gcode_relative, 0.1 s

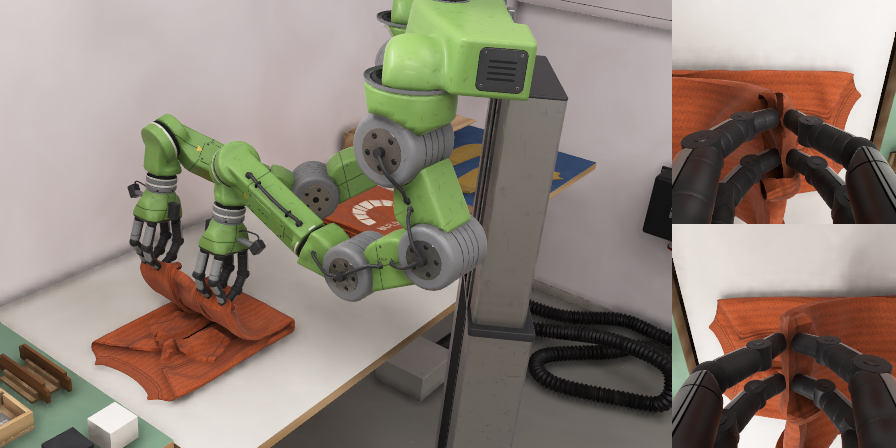R 551 -70 957, 9 14 -99, -54 -82 -17, 1, tips 19 -4 146, 18 13 146, -18 13 145, -18 -5 146. L 397 31 957, 9 14 -99, 55 82 17, 1, tips 18 6 147, 18 -12 147, -18 -9 147, -18 8 147. Base. Camera 104 1347 1776, 6 -90 -44, -99 -9 6

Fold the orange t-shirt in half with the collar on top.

T1 G91 G1 X4.5 Y6.8 Z-8.4 A0.0 B0.0 C0.0 S0.0
T2 G91 G1 X4.6 Y7.1 Z-8.7 A0.0 B0.0 C0.0 S0.0
